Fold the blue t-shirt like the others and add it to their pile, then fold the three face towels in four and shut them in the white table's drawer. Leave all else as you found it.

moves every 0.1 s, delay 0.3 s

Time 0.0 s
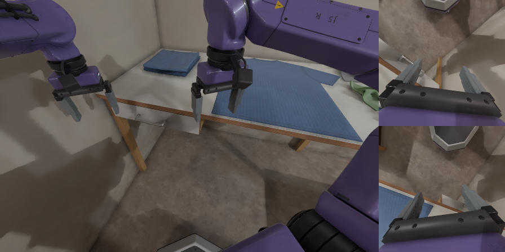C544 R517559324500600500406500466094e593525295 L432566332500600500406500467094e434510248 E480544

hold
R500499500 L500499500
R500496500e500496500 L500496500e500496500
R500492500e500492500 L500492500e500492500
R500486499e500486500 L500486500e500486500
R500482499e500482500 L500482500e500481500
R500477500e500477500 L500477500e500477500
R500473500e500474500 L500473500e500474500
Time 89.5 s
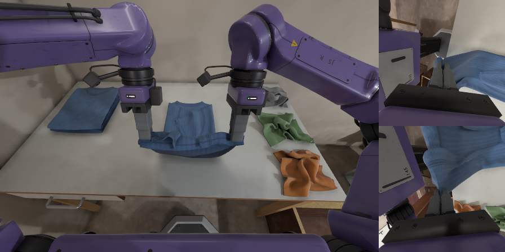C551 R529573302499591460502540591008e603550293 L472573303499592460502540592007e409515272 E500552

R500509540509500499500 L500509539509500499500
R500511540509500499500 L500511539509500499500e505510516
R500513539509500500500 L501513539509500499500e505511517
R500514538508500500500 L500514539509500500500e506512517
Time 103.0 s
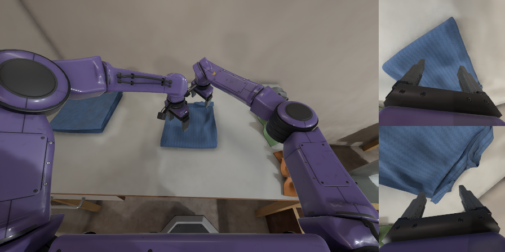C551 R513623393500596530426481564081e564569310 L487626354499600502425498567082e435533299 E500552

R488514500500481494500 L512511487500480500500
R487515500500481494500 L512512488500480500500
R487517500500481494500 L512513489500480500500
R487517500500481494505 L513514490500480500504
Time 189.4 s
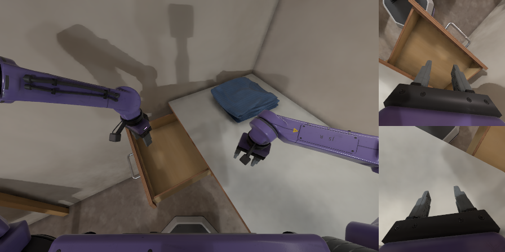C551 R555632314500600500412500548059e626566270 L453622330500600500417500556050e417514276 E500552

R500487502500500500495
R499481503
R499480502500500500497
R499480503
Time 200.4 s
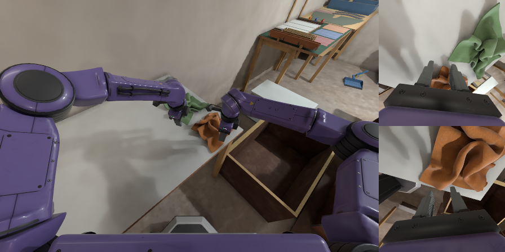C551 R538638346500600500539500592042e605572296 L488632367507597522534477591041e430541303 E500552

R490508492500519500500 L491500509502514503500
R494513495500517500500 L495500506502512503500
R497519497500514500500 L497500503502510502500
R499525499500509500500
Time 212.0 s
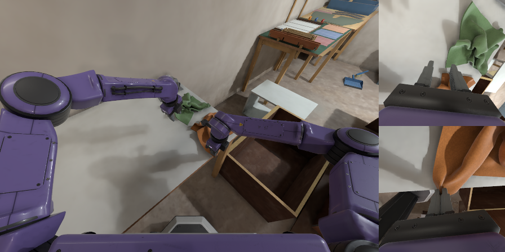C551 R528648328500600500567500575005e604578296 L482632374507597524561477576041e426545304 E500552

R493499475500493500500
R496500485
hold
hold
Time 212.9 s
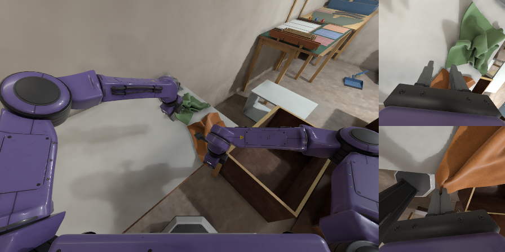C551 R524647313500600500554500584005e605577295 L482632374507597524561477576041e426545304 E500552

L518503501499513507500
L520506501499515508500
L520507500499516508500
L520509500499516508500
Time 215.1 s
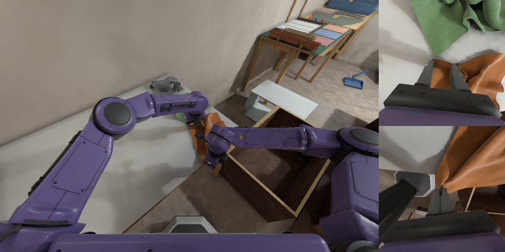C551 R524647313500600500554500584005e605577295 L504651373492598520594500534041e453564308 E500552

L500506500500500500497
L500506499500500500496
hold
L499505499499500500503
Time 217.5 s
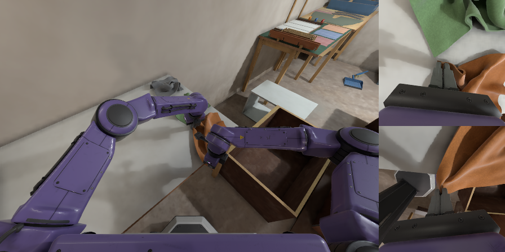C551 R524647314500600500554500584005e605577296 L504653373493598520594500535007e453566308 E500552

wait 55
R499496500 L496496499498500499500
R497492500 L493488499495499497500
R495485500500501500500 L487476498491498495500
R494480499e498496502 L483465496489496493500
R493476498500501500500e496493503 L478459494488495492500
R493473498 L477458493489494493500
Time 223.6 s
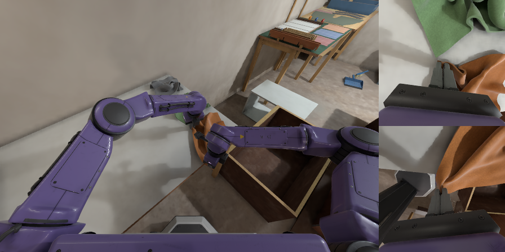C551 R524645313500600500555500584005e604577295 L502651372495598517594499535007e451565308 E500552

R493470498 L476459492491493495500
R493467498500498500500 L475461490494491498500
R493465497500497500500 L473460489497490500500
R492463497500496500500 L472461487498489502500e473471490
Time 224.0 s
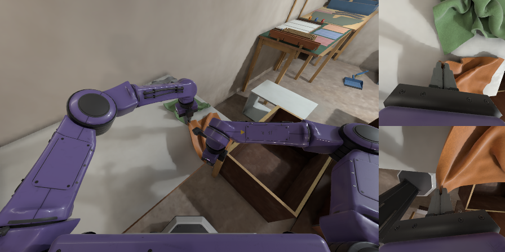C551 R522638313500600500556500583005e604575296 L496639371502600505591496541007e443559309 E500552

R492461497500496500500 L471462486498489502500
R492461497500496500500 L471463485498489502500
R493462498500495500500 L470464484498489502500
R493464499499494500500 L470465483498489502500
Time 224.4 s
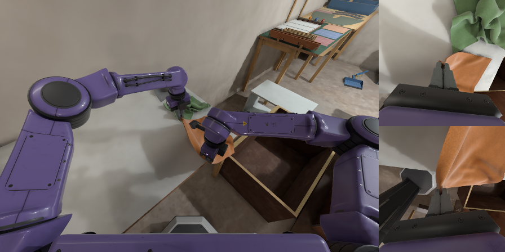C551 R519626312500600500553500585005e602569298 L487626367502600502586497551007e433549306 E500552

R493465500499492500500 L469465482499488502500
R492466501500489500500 L469466482499486501500
R491467502500486500500 L468466481499485501500
R491467503500485500500 L467467480499484500500
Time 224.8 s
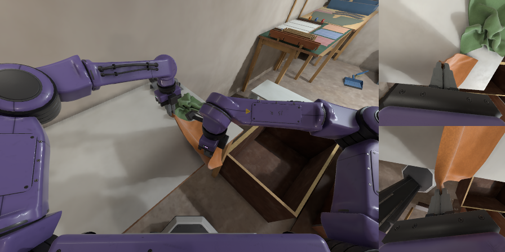C551 R517613312500600500548500588005e600562298 L478614362500600500579499561007e425540301 E500552

R491468505500484500500 L467467479499484500500e472480474
R490469506500484500500 L467468478499484500500e472483472
R490470506500484500500 L467469477499485501500
R489472507500485500500 L467471477499485501500
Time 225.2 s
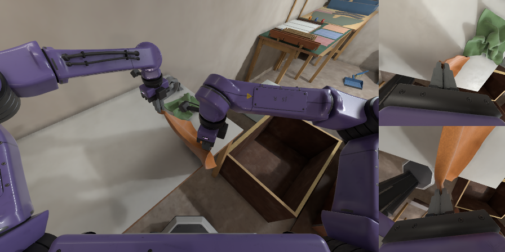C551 R514602312500600500534500594005e597556299 L467603356500600500568500573007e416532294 E500552

R489473508500485500500 L468473477499484501500
R488475508500485500500 L469475476499484500500
R487477508500484500500 L471477476499483500500
R487479509500483500500 L471478476499483500500
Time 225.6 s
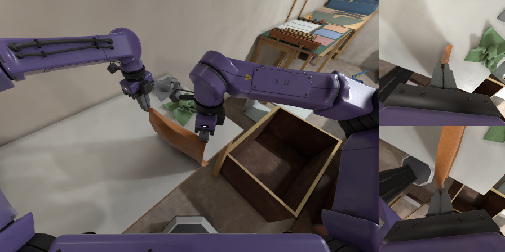C551 R511592315500600500516500599005e593549299 L456593349500600500554500584007e407526284 E500552

R486480510500483500500 L472479476499483501500
R485481512500483500500 L473480476500483501500
R484482513500483500500 L473482476500482501500e482496470
R483483514500483500500 L474483475499482500500e479502472
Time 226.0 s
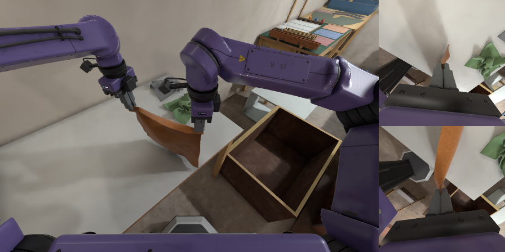C551 R506584317500600499498501600005e588544299 L447585341501600500537500593006e400522274 E500552

R482485514500483500500 L474485475499482500500e477508475
R481486515500483500500 L475486476499483500500e476512477
R483489514501485501500 L479489479499485501500e480512481
R487492511501489501500 L484491483499488501500e485510486
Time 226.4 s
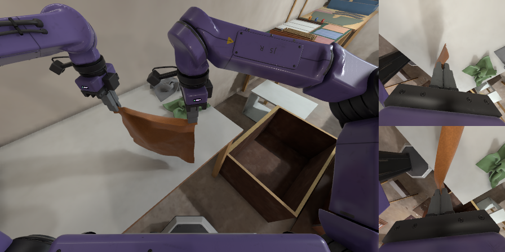C551 R501578322500600499478501598005e581539299 L438579333500600500518500598006e393521264 E500552

R493496507501493501500 L491495489
R497498503
R500499501
hold
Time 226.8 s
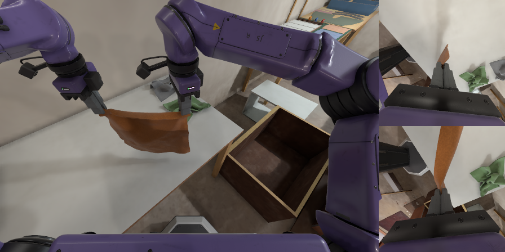C551 R496575326500600499463501593005e574536300 L432576327500600500502500600006e387524257 E500552

hold
hold
hold
L499499500
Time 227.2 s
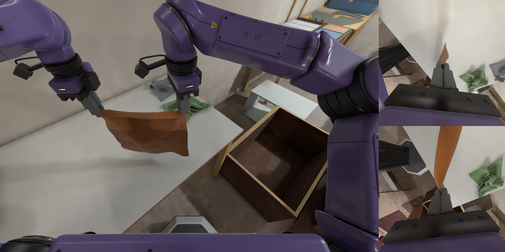C551 R495574326500600500461500592005e573536300 L431575326500600499500501600006e385525256 E500552

hold
hold
hold
hold
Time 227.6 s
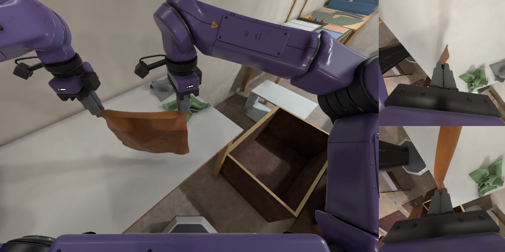C551 R495574326500600500461500592005e573536300 L431575326500600499500501600006e385525256 E500552

hold
hold
hold
hold
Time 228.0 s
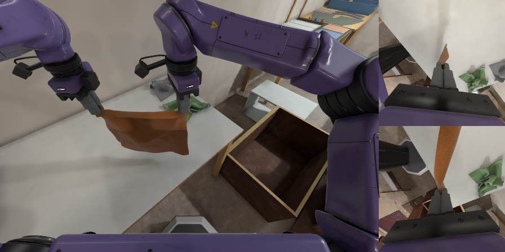C551 R495574326500600500461500592005e573536300 L431575326500600499500501600006e385525256 E500552

hold
hold
hold
hold
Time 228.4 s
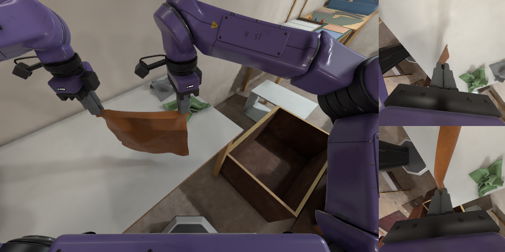C551 R495574326500600500461500592005e573536300 L431575326500600499500501600006e385525256 E500552

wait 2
R500506496 L500505496e493507500
R500512492 L500511492e487515500
R500522489 L500520489500499500500e482523501
R500527490 L500526490e481527503
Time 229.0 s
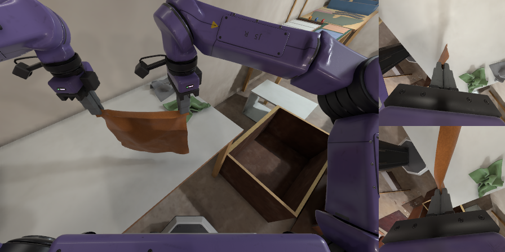C551 R495574326500600500461500592005e573536300 L431575326500600499500501600006e385525256 E500552

R500531494 L501529495501499500500e484527506
R500531501 L501530501e487525509
R501530511 L501529511e494518513
R500528520 L500528519
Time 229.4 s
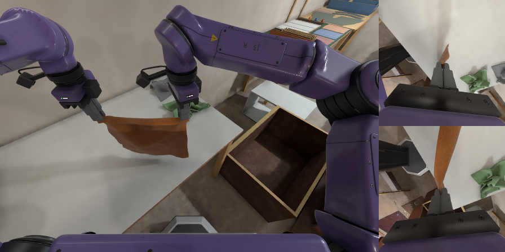C551 R495580324500600500461500592005e575539301 L431581323500600500500500600006e381531256 E500552

R500526525 L500526525
R500525527 L500525528
R500523528 L500523528
R501521529 L500521529
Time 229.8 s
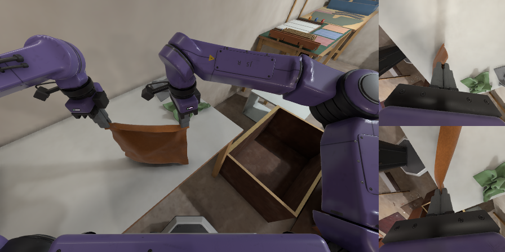C551 R495590326500600500461500592005e576544303 L431590325500600500499500600006e378538260 E500552

R500520529 L500520529
R500521529 L499520530
R500522528501500500500 L500521529
R500523528502500500500e490515506 L500522528502500500500
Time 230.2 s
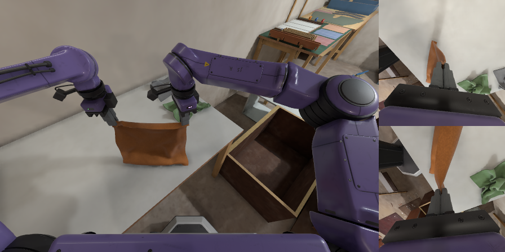C551 R495598335500600499461501592005e573548305 L431598334500600500499500600006e381538267 E500552

R500523527503500500500e492515505 L500523527
R500523526503500500500e491516505 L500523527503500500500
R500523526503500500500 L500524527504500500500
R501524526503500500500 L500524527
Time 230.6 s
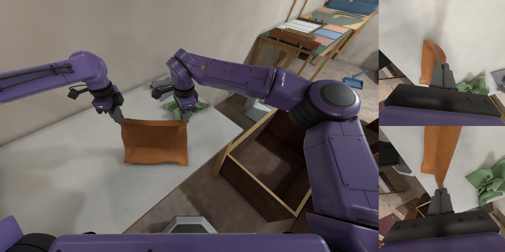C551 R495605344500600500461500592005e570552307 L431605344500600500499500600006e385539274 E500552

R500524527504500500500 L500523527504500500500
R500523527504500500500 L500522528504500499500
R500522528504500500500 L500522528505500500500
R500521527504500500500 L500521528505500500500
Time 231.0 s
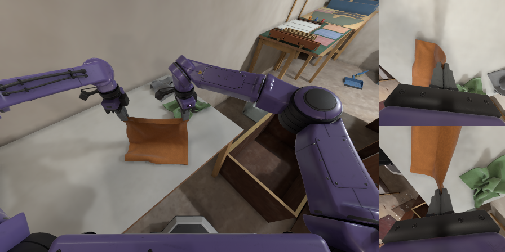C551 R495613353500600503461498592005e567557308 L431613353500600503499497600006e388542281 E500552

R500518524504500500500 L500517525504500500500
R500514519 L500513520504500500500
R500508511503500500500 L500507512
R500503505
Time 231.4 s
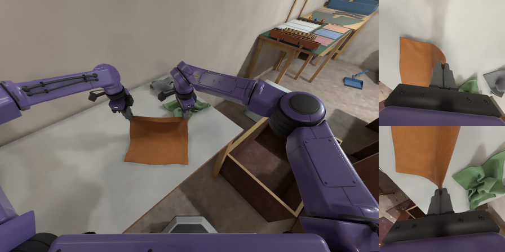C551 R495621363500600507461494592005e563562309 L431621362500600507499493600006e392545287 E500552

hold
hold
hold
hold
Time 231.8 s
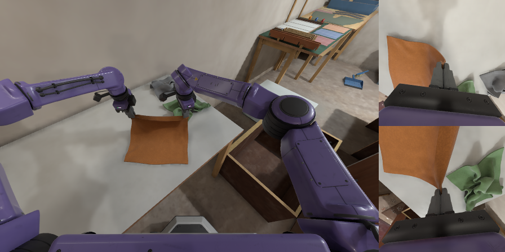C552 R495625367500600510461491592005e560564309 L430625367500600510499490600006e394547289 E500552

R500501495499500500500 L500500496499500500500
R499502489497500500500 L499501491497500500500
R499504480495500501500 L498504483495500500500
R498506474493500501500 L498506478494500500500
R499508471493500501500 L498509474493500500500
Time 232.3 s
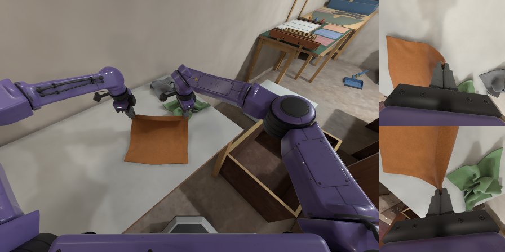C551 R495624367500600510461491592005e560564310 L430624367500600510499490600006e394547289 E500552

R499510471494500500500 L499510474494500500500
R499512471496500500500 L499512474495500500500e489504492
R500515472 L500514474
R500517473 L500517475
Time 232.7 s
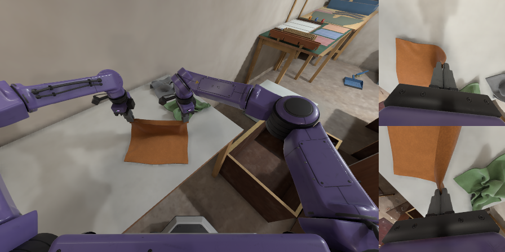C551 R495626360500600504461497592005e563564310 L430626361500600504499496600006e392546287 E500552

R501519474 L500519475
R501520475 L501520476
R501520475 L500520476
R500520475 L501520477
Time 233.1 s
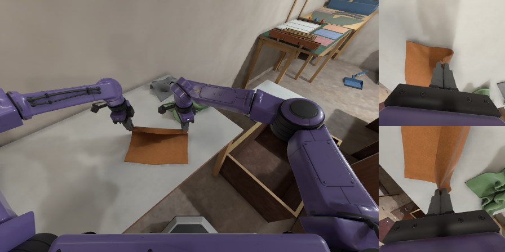C551 R494631351500600500461499592005e567566310 L430631352500600500499500600006e388548285 E500552

R500520475 L500520477
R500521476 L500521477
R500522476499500500500e506515499 L500521477e495504495
R500522477 L501522477e490511492
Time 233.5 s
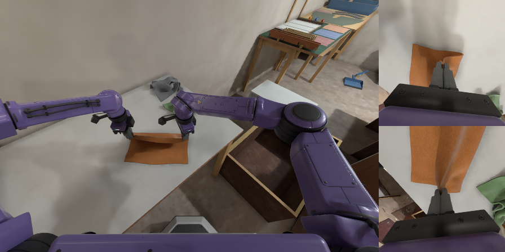C551 R494638342500600500461500592005e571569309 L430638344500600500500500600006e385549281 E500552

R500521478 L501522479e491511493
R501519482 L500519482
R500515486 L500515486
R500509491 L500509491
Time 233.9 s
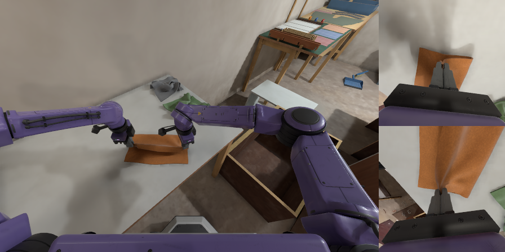C551 R494645335500600500462500592005e573574309 L430645337500600500500500600006e383551279 E500552

R500504496
hold
hold
hold
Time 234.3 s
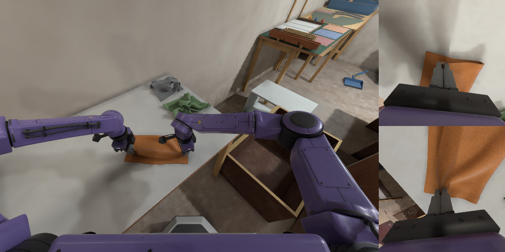C551 R495650329500600500462500592005e574577309 L430650332500600500500500600006e381554278 E500552

hold
hold
hold
L500501501
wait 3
R500501500500500500509 L500500500500500500508
hold
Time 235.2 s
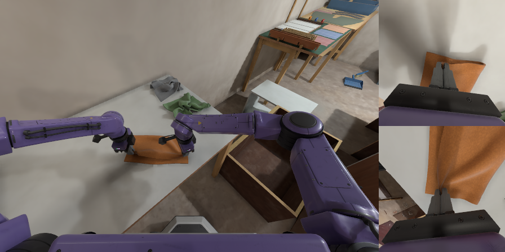C551 R494650329500600500462500592005e574577309 L430650332500600500500500600006e381554278 E500552

hold
hold
R500500499500500500510 L501500499500500500510
R500500497 L500500497
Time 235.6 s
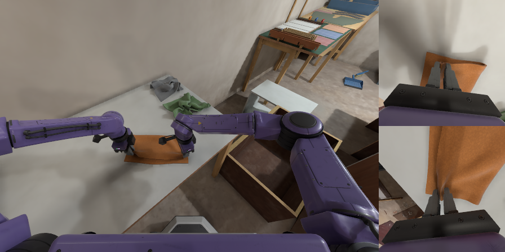C551 R495650329500600499462500592014e574577309 L430651332500600500500500600014e381554278 E500552

R500500495500500500508 L500500495500500500508
R501500494 L500500493
R500499493500500500508 L500500493500500500508
R500499493 L500500493
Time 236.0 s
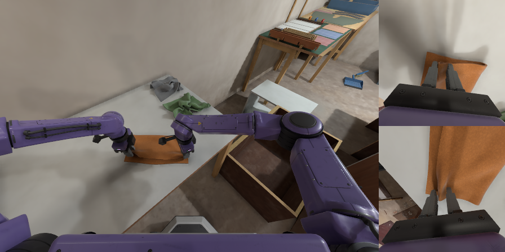C551 R494651329500600499462500592032e574577309 L430651331500600500500500600032e381554278 E500552

R500499492 L500499493
R500497493 L500497493
R500494494 L500493494
R500486497 L500486496
